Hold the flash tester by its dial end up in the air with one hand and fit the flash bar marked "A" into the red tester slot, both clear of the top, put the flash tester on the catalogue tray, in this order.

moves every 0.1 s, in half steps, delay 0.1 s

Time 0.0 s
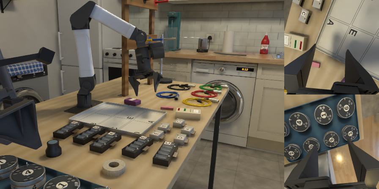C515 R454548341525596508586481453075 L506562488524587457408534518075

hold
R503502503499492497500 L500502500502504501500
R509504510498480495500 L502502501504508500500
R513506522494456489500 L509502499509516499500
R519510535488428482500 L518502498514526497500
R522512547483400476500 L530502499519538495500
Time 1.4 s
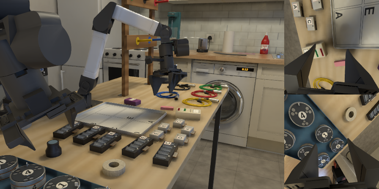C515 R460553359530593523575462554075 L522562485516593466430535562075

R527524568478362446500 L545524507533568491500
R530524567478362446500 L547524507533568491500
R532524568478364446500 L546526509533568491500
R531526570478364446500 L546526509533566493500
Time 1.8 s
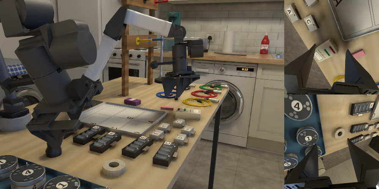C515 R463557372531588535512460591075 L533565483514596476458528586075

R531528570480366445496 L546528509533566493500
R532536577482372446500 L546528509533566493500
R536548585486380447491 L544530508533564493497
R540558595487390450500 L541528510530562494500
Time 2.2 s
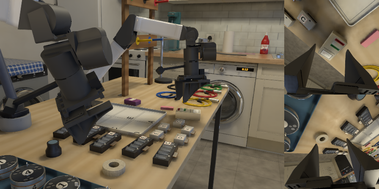C515 R466560382526586544456471585071 L541569482514598484484519597075

R545564599491402451500 L537526510529556496500
R544558590494418455500 L528522511525546497500
R540546573497436463500 L517518511520536499500
R534530550499456470500 L508510512514526501500
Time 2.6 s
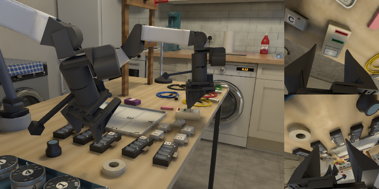C515 R469570397517584551413489548066 L549573482516598493514505599072

R528514528502474479497
R520506514501486486497
hold
hold
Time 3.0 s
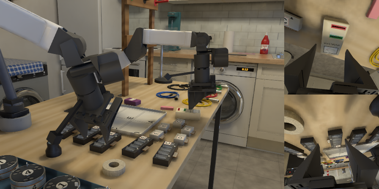C515 R472573403517583553405499532063 L551574482517599496523500597072

L496504505504502501500
hold
hold
hold
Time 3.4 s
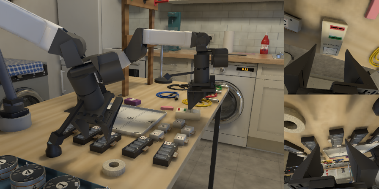C515 R473573403518583553405501532063 L550574483516599497524499597072

L502500501
R500504506501502498500 L503506497498498499500
R496508509501510496500 L505516493496496500500
R490516515501516496500 L507528494495492502500
R491520522504520495500 L507538492495492502500
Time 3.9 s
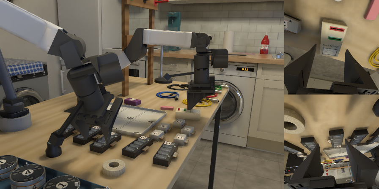C515 R472574404518583553405500531063 L550575483515599497524499597072

R501528526502520494500 L507544492496492505500
R511534528 L507546492
R520534527 L507544494499496504500
R525532525 L506538496
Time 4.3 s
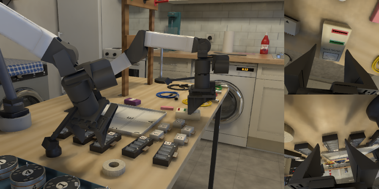C515 R469578407520582553407499537063 L550579483513599496521501598072

R523528518 L506532496499498502500
R521520512 L506526496
hold
R511506504
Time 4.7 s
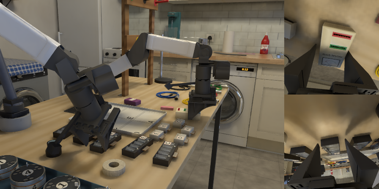C515 R470583410523582553408500539063 L551584482511599497521501598072

R508504501501504498500 L505504498498498499500
hold
hold
L502502501
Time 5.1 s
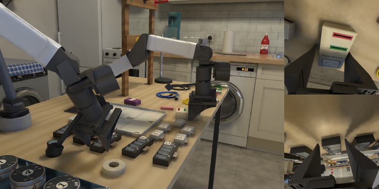C515 R472583411524581553408502540063 L551585482511599497520501598072

L499500502
L496498505
L496498505497498501500
L496506505
R503504499500502500460 L499512504499498502460
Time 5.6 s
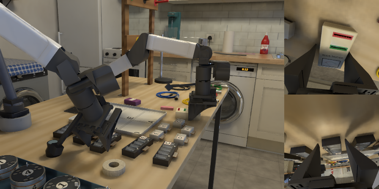C515 R472583411525581553408502540063 L551585482511599496520501598072

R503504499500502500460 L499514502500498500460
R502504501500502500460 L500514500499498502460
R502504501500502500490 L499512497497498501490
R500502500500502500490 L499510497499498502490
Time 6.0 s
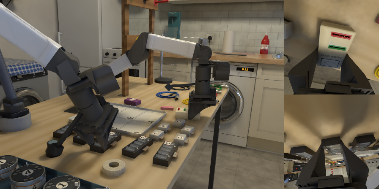C515 R472583411525581553408502540041 L551586483512599497520501598056

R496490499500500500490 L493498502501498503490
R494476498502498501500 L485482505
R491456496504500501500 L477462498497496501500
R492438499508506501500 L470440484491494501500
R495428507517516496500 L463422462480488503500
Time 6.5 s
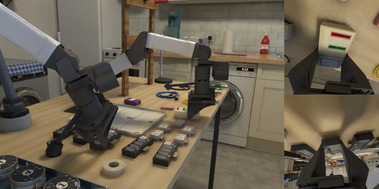C515 R472580411526581553409502541041 L550584483511599497519501598056

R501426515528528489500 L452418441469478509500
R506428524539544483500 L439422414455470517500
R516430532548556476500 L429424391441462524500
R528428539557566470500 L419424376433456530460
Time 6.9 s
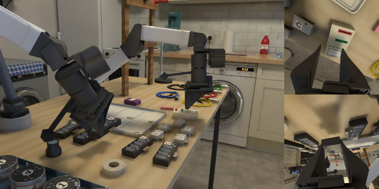C515 R470571411535575557414502551041 L545572476511598485512513598046

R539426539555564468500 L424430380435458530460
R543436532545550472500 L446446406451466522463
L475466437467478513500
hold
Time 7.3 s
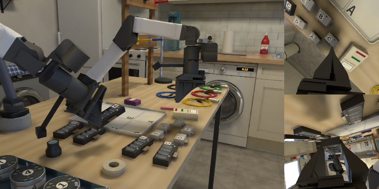C515 R470565416556558559430496571041 L533564463503592462492538592000

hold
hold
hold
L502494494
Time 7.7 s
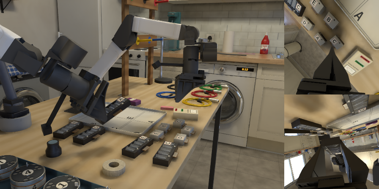C515 R473562417562552559433495574041 L533563460503591458488542590000

R500500500500500500500 L500500500500500500500
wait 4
L503504510505502498510
L505508521510506497527
L514512536518510492500
L522518547527514487530
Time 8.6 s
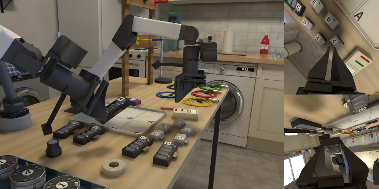C515 R474562417562552559433495574041 L533563460503591458488542590011

L535524559533518481500
L547528567538520474520
L552534576541522473500
L553536580543524472503
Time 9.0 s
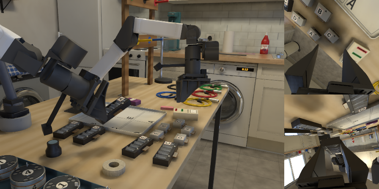C515 R474562417562552559433495574041 L538565466508594468497532595069

L554538581544524470500
L554538577544524470500
L548534566538520474500
L544522553530516477500
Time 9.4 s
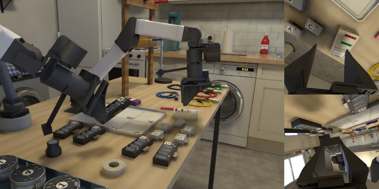C515 R474562417562552559433495574041 L543570476516598485509514599072

L536510535520512482500
hold
hold
hold
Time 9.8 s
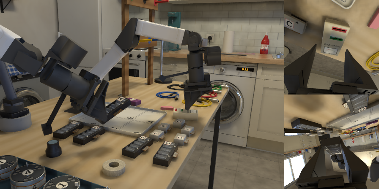C515 R474562417562552559433495574041 L547573482523597495516502599072

L500508504502502505500
L493520502501504513500
L489536502502504522500
L482550502503504527500
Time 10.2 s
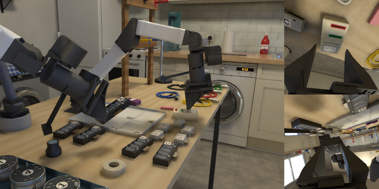C515 R474562417562552559433495574041 L549573482524597496516500599072

L487556501
L494554500
L498544499
L501534498
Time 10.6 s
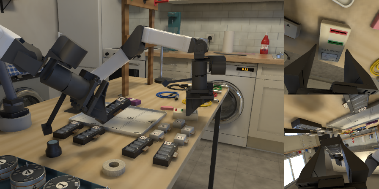C515 R474562417562552559433495574041 L548580482515599497517501598072

L503522497
L503514497497502501500
hold
hold
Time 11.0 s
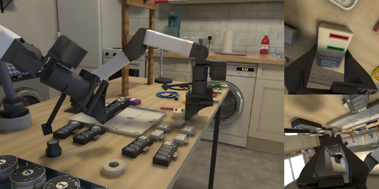C515 R474562417562552559433495574041 L548585482511599497517501598072

L504504495499502497500
L502504494497502497460
L502504494498502495460
L504504495497502497460
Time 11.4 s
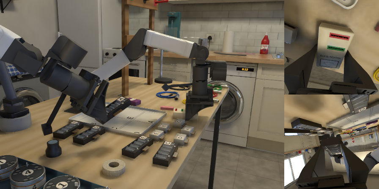C515 R474562417562552559433495574041 L548585482512599497518501598059

L506504496499500497490
L505502498499500497490
L497494503502500501490
L489482506
R502496501501502498500 L482462502498498499500
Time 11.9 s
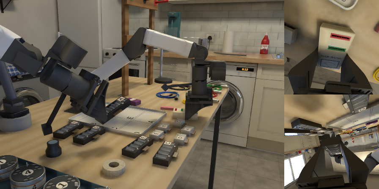C515 R474562417562552559433495574041 L548585482512599496518501598056

R504492501503506497500 L476440491492494499500
R505486504508510495500 L467422470481486504500
R507480505512516492500 L457416445469478509500
R512474509517520489500 L437418418456468519500
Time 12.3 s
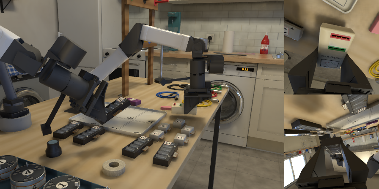C515 R473562417562552558434494575041 L545578481514599494516504599056

R515468510520522486500 L420420396444462528500
R517466511521524485500 L414422379434456532500
R518464509522526483500 L418424369429454533500
R518462509522526483500 L425420366428454532500
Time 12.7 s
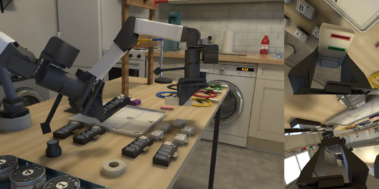C515 R473560418568546557440491580041 L536567469507596474500526596056

R519462507521524485500 L436422372429454528500
R519464505518522486500 L452430391439462524500
R518468505516518487500 L467444412450470517500
L488458437463478512500
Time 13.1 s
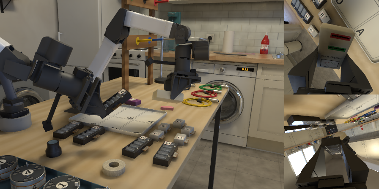C515 R473558420575539553447487584041 L524559454501586449477550584056

L499470459
R511482500507506494500
L504482484489496500500
hold
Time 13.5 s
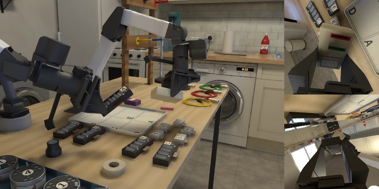C515 R474556420578535551450486586041 L524556449502581441470557577056

R506488502
R508490512507508494500 L496484483491496501500
R510490523512514492500 L490478475486494503500
R518486548522526487500 L482468457476488508500
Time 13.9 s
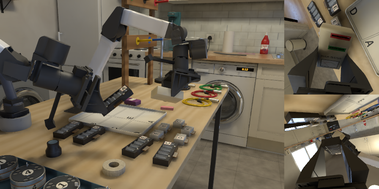C515 R474556420578535551450486586041 L524556448503581441470557576056

R527476568532540483500 L475454437466480510500
R539460588544554474500 L470438416454472514500
R549442596553566469500 L468426400444466517500
R554430594559572465500 L472420395440464517500
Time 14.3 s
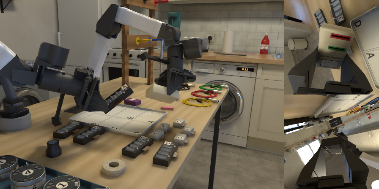C515 R475558433585528545460479589041 L518553442503574433460563567056

R558420583561574464500 L478416397440464516500
R559416553559568465500 L493422412447468509500
R558418522550560470500 L503432431457472505500
R557424492 L512444451468480500500
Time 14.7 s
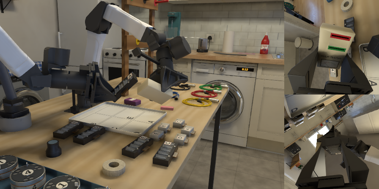C515 R481552448596509525480463591041 L512546429509559420446570546056

R551434475527530487500
R541450471
R528466477
R516482487506506500500
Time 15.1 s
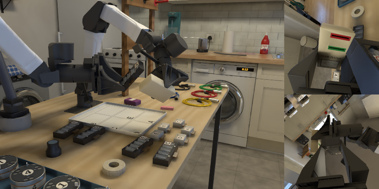C515 R488543446599499511490453588041 L513542425514552416442574536056

hold
L501486496
L501488496494500498500
hold
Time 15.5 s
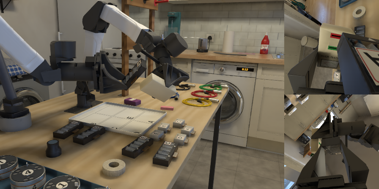C515 R489542445600499510491452587041 L513542425514551415442574535056

hold
R506494496504500501500
R510494495506498502500
R518490492
R523488490507496503500
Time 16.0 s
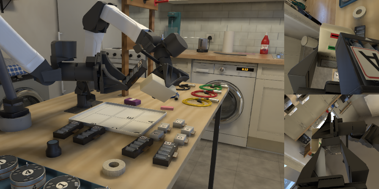C515 R490542444600500509492452587041 L513542425515551415442574535056

R527484487509496504500
R525484484511494504500
R525484484510494506500
R525486486510494506500
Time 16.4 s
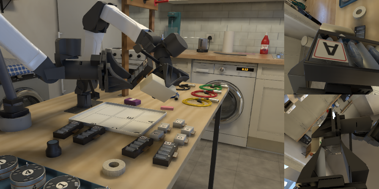C515 R494540441600500509492449585041 L513542425515551415442574535056

R521488489
R516490491509494505500
R510494495
R504496501506496502500
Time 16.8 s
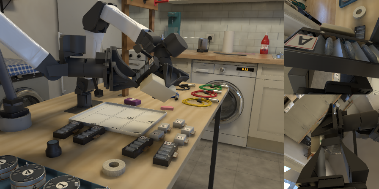C515 R498538438599502510493446584041 L513542425515551415442574535056

R500496504
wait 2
R501498498 L499486497
R503502493503500499500 L499486497494502500500
R503508486502502501500
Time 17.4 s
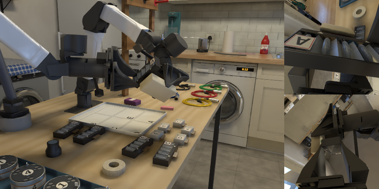C515 R498538438599502511492445583041 L513542425515551415442574535056

R503512482502504501500 L496484499
R503512482502504501500
R503516480501506503500
R503516482 L495482496
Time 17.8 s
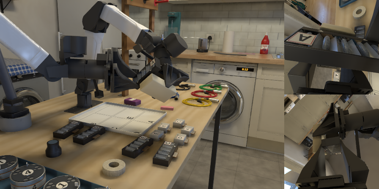C515 R499539436599502511493445583041 L513542425515551415442574534056

L495482496492504499500
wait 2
R503522475493510506500 L493478497
R504530467490514509500 L491476496491506501500
R504540457487518512500 L488472498489508500500
R504550446483524515500 L484470496489510502500
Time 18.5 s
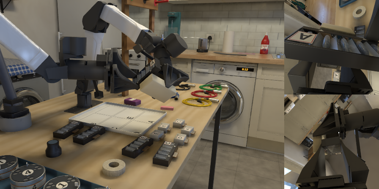C515 R499540436599502511492444583041 L513542425515551415442574534056

R504558435480528518500 L482468497486512503500
R501564425479534522500 L478464496484512502500
R498574416475538525500 L475462497483514504500
R498582405474542529500 L474458496481516504500
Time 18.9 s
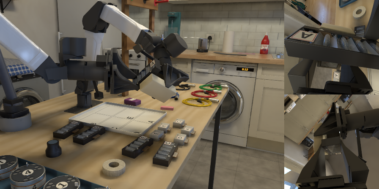C515 R499541435599503510493445583041 L513542425515551415442574534056

R495588397471546532500 L474456496
R494594393468548533500 L471454497481518505500
R494594395468548533500
R493590396
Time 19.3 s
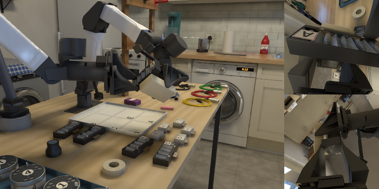C515 R499541434600503509494446584041 L513542425515551415442574534056

R493586401471546532500
R493586401
R494584403 L471456497481516505500
R497574413477540527500 L475460497483514504500
R498562426481532522500 L478464496
R501542447486522514500 L482470495488510504500
R502524468493512508500 L489476496490508503500
R500504489497504501500 L493482497494504500500
R499484508502494494500 L497488497496502500500
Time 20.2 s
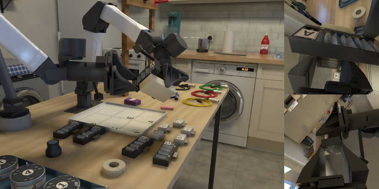C515 R499541433600503509494446584041 L513542425515551415442574534056

R496470522505488491500 L501494496498500499500
R495458530508482486500 L503496497499498497500
R494458532508482486500 L505496498
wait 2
L504496500499498497500
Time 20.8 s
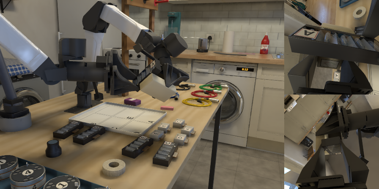C515 R498540435599501513490445583041 L513542425515551415442574534056

R497464520
R500474511505494491500 L503492499497500497500
R501486503502498494517 L501490498496500499500
R502488501501500496500 L498488499
hold
R501490498
